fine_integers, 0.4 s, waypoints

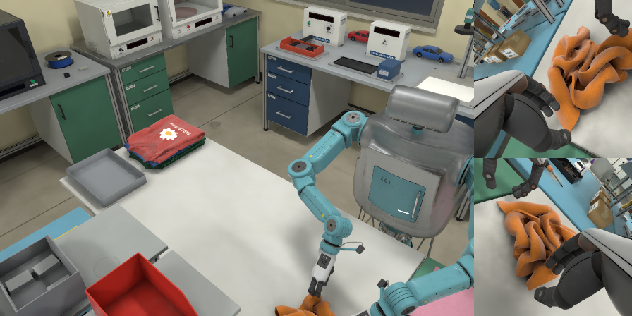R 610 -5 63, 0 0 -100, 100 9 0, 34, tips 15 22 125, 21 71 125, 4 71 126. L 692 160 58, 0 0 -100, -81 58 0, 34, tips 15 -23 124, 21 -71 125, 4 -71 125. Base. Camera 1332 373 1204, -56 -57 -60, -70 72 -4
60979,-548,6282,-21240,-23136,-8,3371,1521,2242,12465,2124,7121,12545,448,7106,12559,69211,16005,5817,14389,-27905,13,3353,1507,-2252,12397,2078,-7082,12509,404,-7129,12526,0,0,0

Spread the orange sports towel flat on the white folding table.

61067,-469,4488,-21245,-23131,-11,3388,1537,2230,12465,2120,7154,12490,446,7081,12480,69389,15951,4255,14400,-27905,17,3368,1521,-2224,12399,2075,-7102,12512,403,-7105,12496,6,19,0
